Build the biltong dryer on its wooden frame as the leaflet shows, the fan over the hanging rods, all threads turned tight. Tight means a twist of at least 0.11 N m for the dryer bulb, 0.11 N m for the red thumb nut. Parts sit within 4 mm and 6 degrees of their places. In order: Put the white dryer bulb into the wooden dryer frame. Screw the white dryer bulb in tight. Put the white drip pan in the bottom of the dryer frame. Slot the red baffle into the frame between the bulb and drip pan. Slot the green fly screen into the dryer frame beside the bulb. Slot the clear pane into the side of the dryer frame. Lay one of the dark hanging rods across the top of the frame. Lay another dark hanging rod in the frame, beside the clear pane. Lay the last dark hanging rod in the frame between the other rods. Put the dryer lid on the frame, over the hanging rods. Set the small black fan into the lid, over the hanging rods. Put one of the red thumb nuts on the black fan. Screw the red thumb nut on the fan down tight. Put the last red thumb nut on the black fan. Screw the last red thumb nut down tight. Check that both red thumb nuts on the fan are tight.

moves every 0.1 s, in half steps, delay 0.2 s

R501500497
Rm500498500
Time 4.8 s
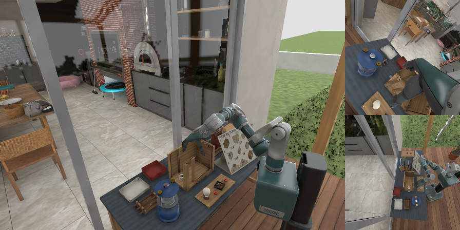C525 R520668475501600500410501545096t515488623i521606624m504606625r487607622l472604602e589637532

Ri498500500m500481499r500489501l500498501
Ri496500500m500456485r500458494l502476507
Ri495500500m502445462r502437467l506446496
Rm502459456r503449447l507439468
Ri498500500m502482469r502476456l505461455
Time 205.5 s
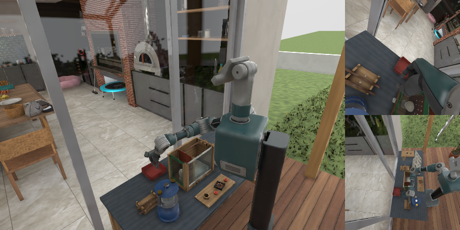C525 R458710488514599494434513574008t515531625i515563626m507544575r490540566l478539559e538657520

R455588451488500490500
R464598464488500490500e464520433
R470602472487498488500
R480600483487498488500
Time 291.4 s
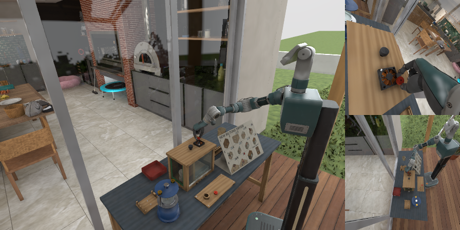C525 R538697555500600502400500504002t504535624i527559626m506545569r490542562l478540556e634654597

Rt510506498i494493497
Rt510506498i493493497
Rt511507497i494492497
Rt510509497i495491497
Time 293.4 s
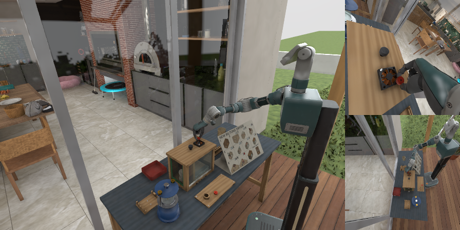C525 R538697555500600502400500504002t503535625i527559626m506545569r490542562l478540556e634654597

Rt511506498i494493497
Rt511507498i493493497
Rt511508497i494492497
Rt510510497i495491497
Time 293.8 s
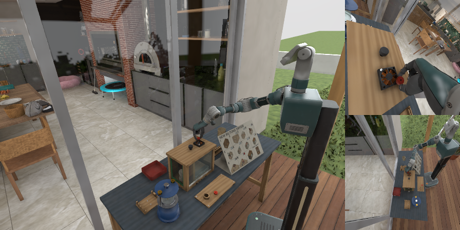C525 R538697556500600502400500504008t510531625i520563626m506545569r490542562l478540556e634654597

Rt508510497
Rt504499500i498501500
Rt502496500i499504500
Rt501496500i499505500
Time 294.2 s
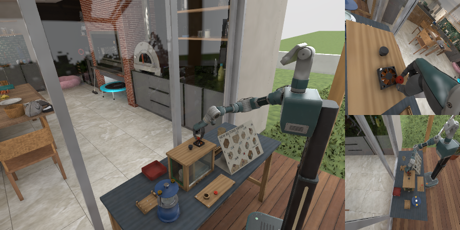C525 R538697556500600502400500504011t516529625i515564626m506545569r490542562l478540556e634654597

Rt497497500i503503500
Rt490500500i510500500
Rt485505500i514496500
Rt486507500i513494500
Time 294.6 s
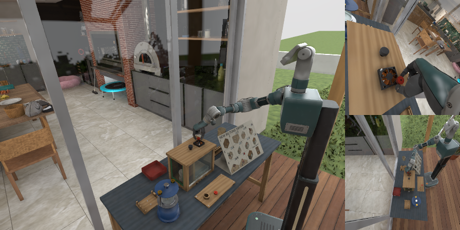C525 R538697555500600502400500504016t513525625i519567626m506545569r490542562l478540556e634654597

Rt494508499i506492499
Rt502510499i498491498
Rt507511499i494489498
Rt509507500
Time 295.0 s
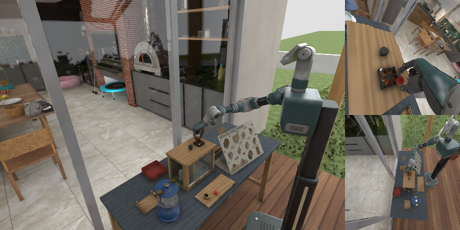C525 R538697556500600502400500504003t502534624i530560625m506545569r490542562l478540556e634654597

Ri495492498
Rt509505499
Rt509505498i494493496
Rt510505498i494492497
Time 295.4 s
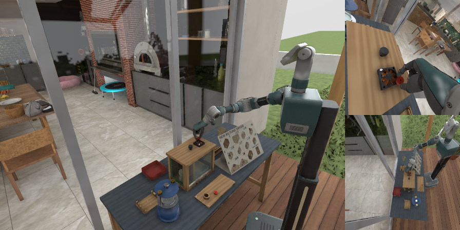C525 R538697556500600502400500504003t504535625i527560626m506545569r490542562l478540556e634654597

Rt510506497i493492496
Rt511507498i494491497
Rt510509497i495491497
Ri497490497
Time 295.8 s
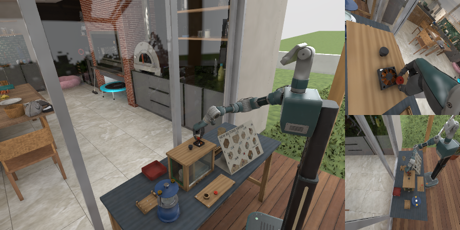C525 R538697556500600502400500504009t513530625i519563626m506545569r490542562l478540556e634654597

Rt503500500i497500500
Rt502497500i498503500
Rt502495500i499504500
Rt499496499i501503499
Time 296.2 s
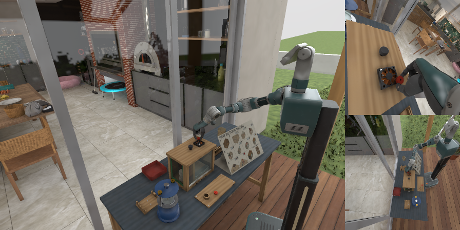C525 R538697556500600502400500504011t516529625i515565626m506545569r490542562l478540556e634654597

R501500497t492499500i507501500
Rt486503500i513498500
Rt485507500i514494500
Rt491508500i509493500
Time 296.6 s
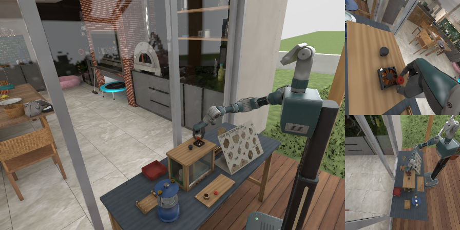C525 R538697555500600502400500504014t507527625i525566626m506545569r490542562l478540556e634654597

Rt499509500i501492499
Rt505510499i495490498
Rt508510498i494489497
Rt508505499i495492498
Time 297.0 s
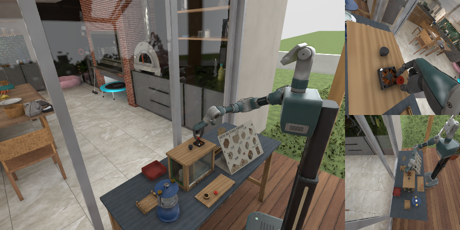C525 R538697555500600502400500504001t503536624i529559625m506545569r490542562l478540556e634654597

Ri495493497
Rt509505499i495494497
Rt509505499i494494497
Rt510506498i494493497
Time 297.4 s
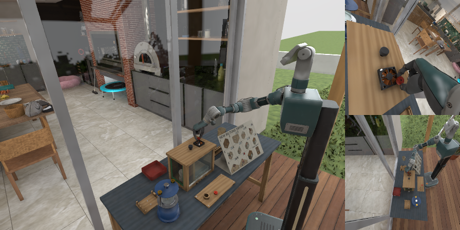C525 R538697555500600502400500504003t505534624i526560626m506545569r490542562l478540556e634654597

Rt511507497i494492497
Rt510508497i494491497
Rt509510497
Rt507511497
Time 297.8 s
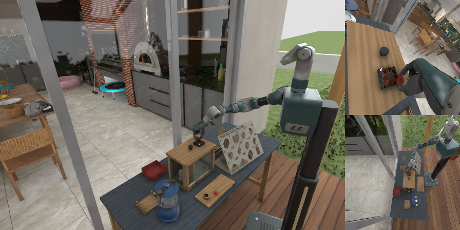C525 R538697556500600502400500504009t512530624i519563626m506545569r490542562l478540556e634654597

Rt503499500i499502500
Rt502496500i499505500
Rt500496500
Rt495498500i504503500
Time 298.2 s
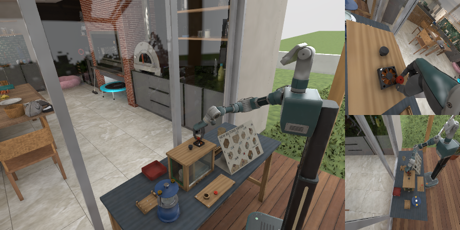C525 R538697556500600502400500504013t517528625i515565626m506545569r490542562l478540556e634654597

Rt488501500i511499500
Rt485505500i515495500
Rt488508500i511493500
Rt496509499i504492499
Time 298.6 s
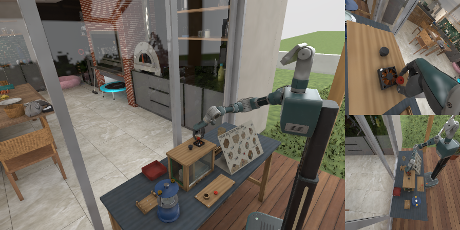C525 R538697555500600502400500504012t504528625i528565626m506545569r490542562l478540556e634654597

Rt504510499i497490498
Rt508510498i494489497
Rt509506500i495492498
Ri495493498
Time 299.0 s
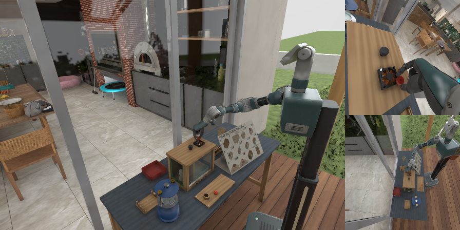C525 R538697556500600502400500504001t503536624i528559625m506545569r490542562l478540556e634654597

Rt509505499i495493497
Rt509506498i494493497
Rt511506498i494493497
Rt511507498i494492497
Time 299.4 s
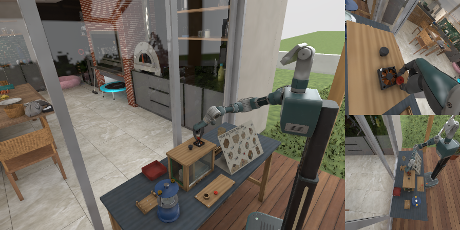C525 R538697556500600502400500504005t506533624i525561626m506545569r490542562l478540556e634654597

Rt511508498i494492497
Rt510509497i495491497
hold
Rt504499500i498500500
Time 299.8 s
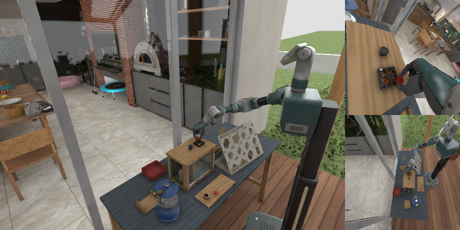C525 R538697556500600502400500504009t513530625i517563626m506545569r490542562l478540556e634654597

Rt503496500i499503500
Rt502495500i499504500
Rt498497499i502503499
Rt491500500i508501500
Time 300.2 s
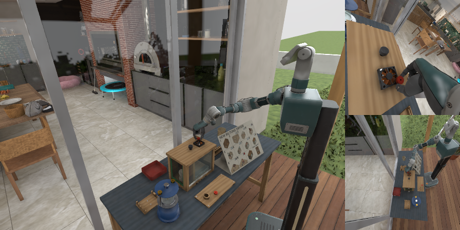C525 R538697555500600502400500504014t517527625i515566626m506545569r490542562l478540556e634654597

Rt485504500i513497500
Rt486507500i514494500
Rt492508500i507492500
Rt501509500i500491499
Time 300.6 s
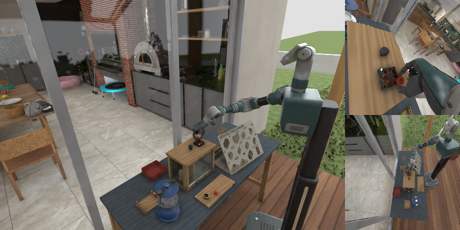C525 R538697555500600502400500504009t501530625i530563626m506545569r490542562l478540556e634654597

Rt507511499i495489498
Rt508510498i494490497
Rt508505499i495492497
Rt509505499i495493497
